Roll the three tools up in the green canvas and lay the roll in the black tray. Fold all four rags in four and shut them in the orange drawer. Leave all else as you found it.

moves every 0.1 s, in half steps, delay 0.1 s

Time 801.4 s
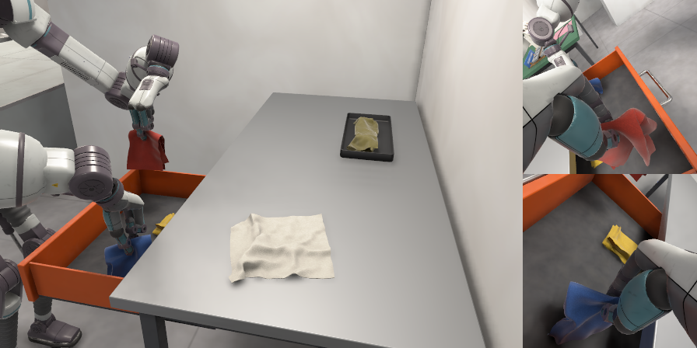C526 R424652461508598484524514596000t522550651i525570653m509556579e317564404 L416616554500600500523500597000t523451651i525430653m509444578e369612659

R486478488507500505500
R488478488507500505500
R490478488507500505500
R488478488509500504500
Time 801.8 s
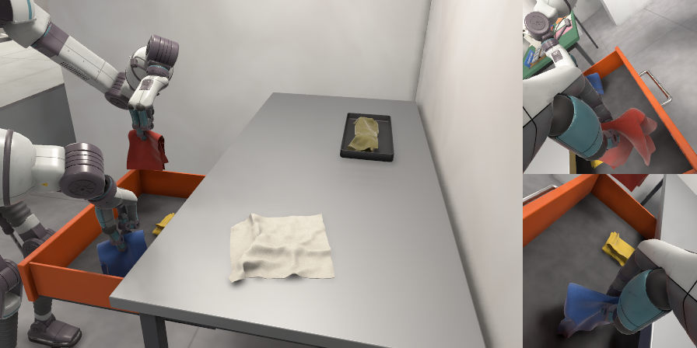C526 R421647459505599489524509597000t522550651i525570653m509556579e314562402 L416616554500600500523500597000t523451651i525430653m509444578e369612659

R488478488509500504500
R487478486507500505500
R487478486507498505500
R488478488507498505500
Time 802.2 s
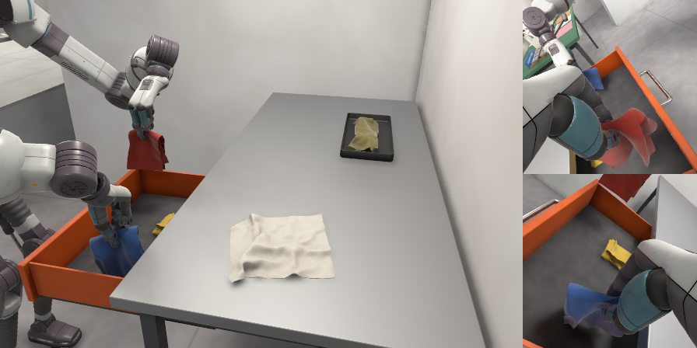C526 R418643456502600495524504597000t522550651i525570653m509556579e311561401 L416616554500600500523500597000t523451651i525430653m509444578e369612659

R488480490507500505500e491488494
R495486493
R499494496502500500500
hold
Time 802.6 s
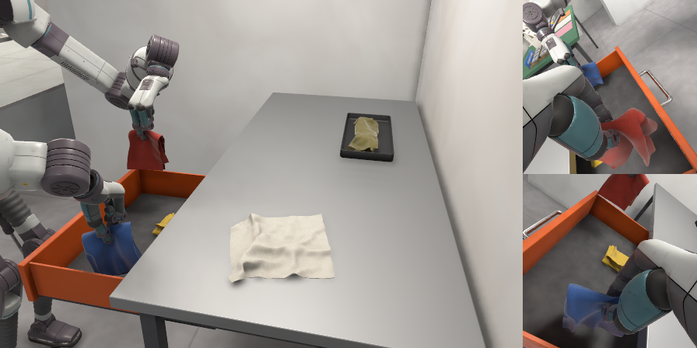C526 R416639454500600499523501597000t522550651i525570653m509556579e309559399 L416616554500600500523500597000t523451651i525430653m509444578e369612659

L500500500
hold
hold
hold
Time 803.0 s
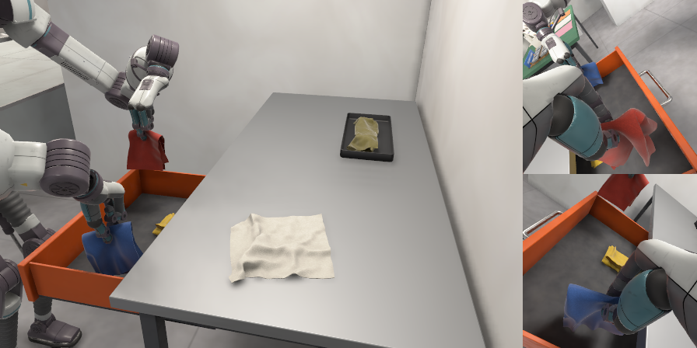C526 R416639454500600500523500597000t522550651i525570653m509556579e309559399 L416616554500600500523500597000t523451651i525430653m509444578e369612659

hold
hold
R501500494490500502500
R502502487478500504500
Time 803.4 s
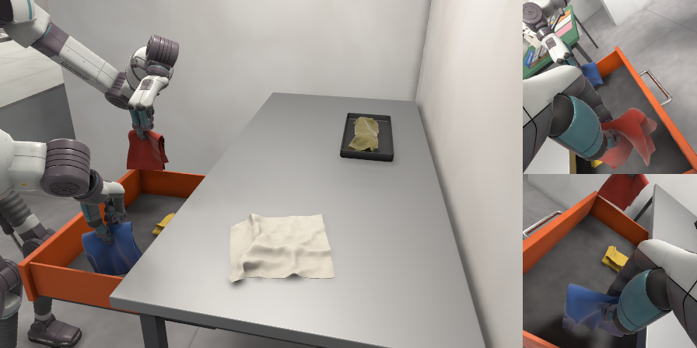C526 R416639454500600500523500597000t522550651i525570653m509556579e309559399 L416616554500600500523500597000t523451651i525430653m509444578e369612659

R504502487472500505500
R504504491472500505500
R506506497474500503500
R504508499474500503500
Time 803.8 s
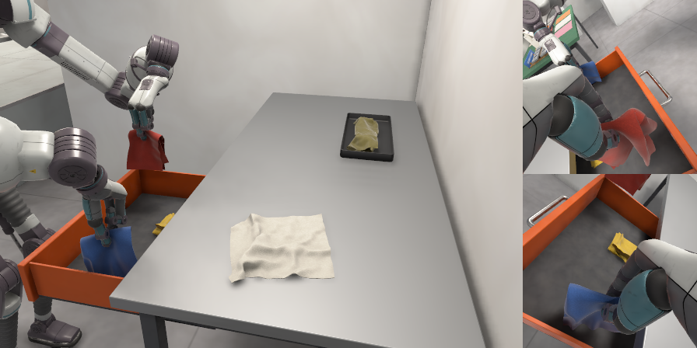C526 R416639451497599483523517596000t522550651i525570653m509556579e313557400 L416616554500600500523500597000t523451651i525430653m509444578e369612659

R504508501472500503500
R505508505474500503500e532486510
R504508509480500502500
R504510513486502501500
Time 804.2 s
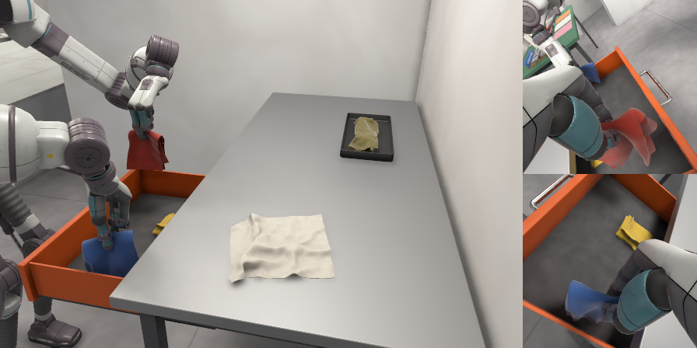C526 R417641450495594465523535591000t522550651i525570653m509556579e318555402 L416616554500600500523500597000t523451651i525430653m509444578e369612659

R506514521490502500500
R507516527490500500500
R507518529490500500500
R510516531490500500500
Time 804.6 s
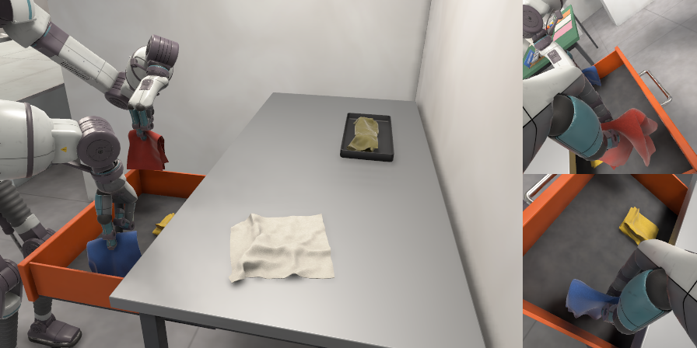C526 R418643454494590457524543587000t522550651i525570653m509556579e323555404 L416616554500600500523500597000t523451651i525430653m509444578e369612659

R509514529491500498500
R509514527
R509514525495500497500
R508514523
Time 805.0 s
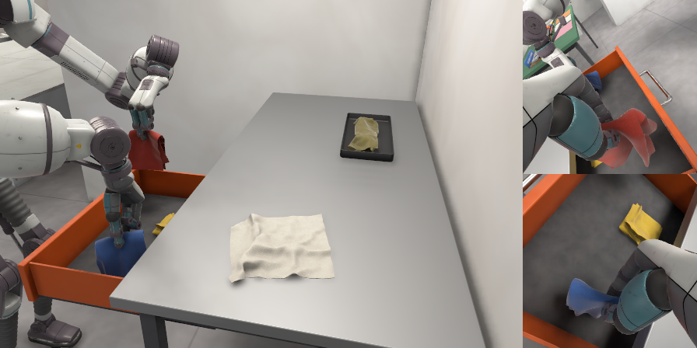C526 R420646460495588452524548585000t522550651i525570653m509556579e328557407 L416616554500600500523500597000t523451651i525430653m509444578e369612659

R509516525495500497500
R511518524
R511518524495500497500
R513516524e521504514
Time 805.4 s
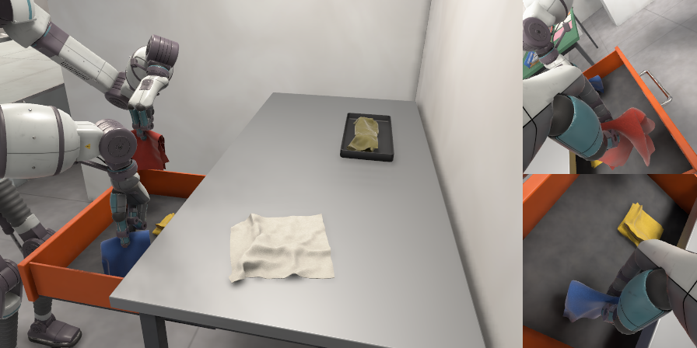C526 R422650465496586449525550583000t522550651i525570653m509556579e332559410 L416616554500600500523500597000t523451651i525430653m509444578e369612659

R513518524497500496500
R515518524497500496500
R513524526495500497500
R512522522495500497500
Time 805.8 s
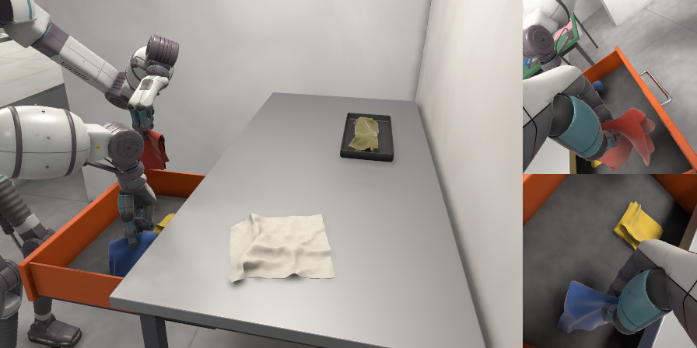C526 R425654469498585447526551582000t522550651i525570653m509556579e336561413 L416616554500600500523500597000t523451651i525430653m509444578e369612659

R509514515
hold
hold
hold
